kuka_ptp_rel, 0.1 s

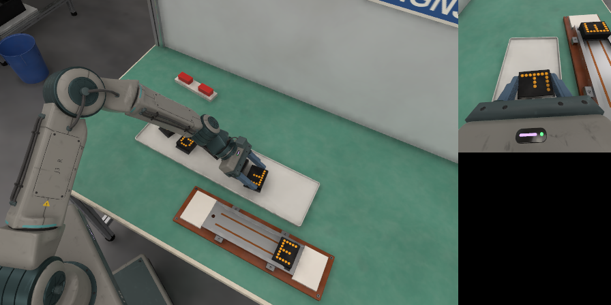R joints -47 59 -43 99 144 -27 115, 658 11 53, 42 -67 -62, -85 -53 0, 67. Torso joints 497. Base. Camera 293 -304 900, 34 43 -84, 82 -57 4

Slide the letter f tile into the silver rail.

PTP_REL {A1 -2.41, A2 0.11, A3 -3.59, A4 3.17, A5 -3.48, A6 6.91, A7 0.54}
GRIP(55.8)
SET_torso({t1 -1.0})
